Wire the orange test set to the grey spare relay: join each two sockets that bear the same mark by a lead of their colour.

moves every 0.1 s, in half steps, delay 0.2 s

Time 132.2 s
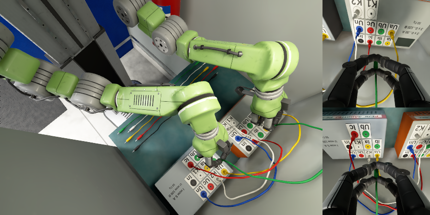C572 R535628248535585461574500567000t518496645i518505645m482508644r482492644e443601293 L580628273540585465566500575000t518503645i518495646m482492646r482507646e501604344

R500520500 L504520499
hold
R497498503
hold
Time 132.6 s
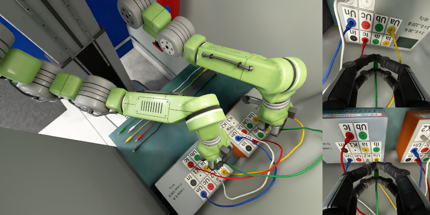C572 R537635246533586462574500567000t518496645i518505645m482508644r482492644e444602292 L586635271541585468562500578000t518503645i518495646m482492646r482507646e505603341

hold
hold
hold
hold
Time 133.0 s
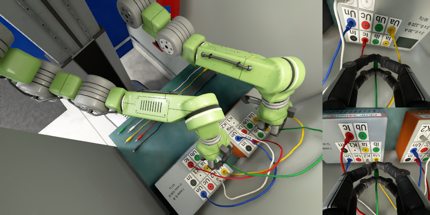C572 R537635247534586462574500567000t518496645i518505645m482508644r482492644e444602292 L586635271541585468562500578000t518503645i518495646m482492646r482507646e505603341

R497518503 L494516499502500499500
R497538503501500502500 L496538498
R496552501 L496552498
R497550500 L497550500
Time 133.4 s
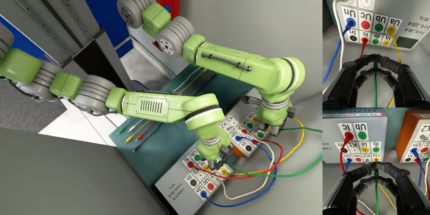C572 R537636247534586462574500567000t518496645i518505645m482508644r482492644e444603292 L586636271541585468562499578000t518503645i518495646m482492646r482507646e504603341

R498546501 L497544500
R498534501 L498534501
R497526503 L497524503
R496518501 L497518503
